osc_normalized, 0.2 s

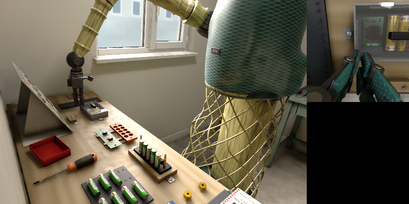R 806 -338 57, 1 -1 -100, 6 100 -1, 7. Base. Camera 873 729 484, -41 -83 -38, -91 42 6

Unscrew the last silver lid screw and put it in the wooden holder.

[-0.008, 0.040, 0.000, -0.007, -0.003, 0.708, 1.00, 0.000, 0.000, 0.000]
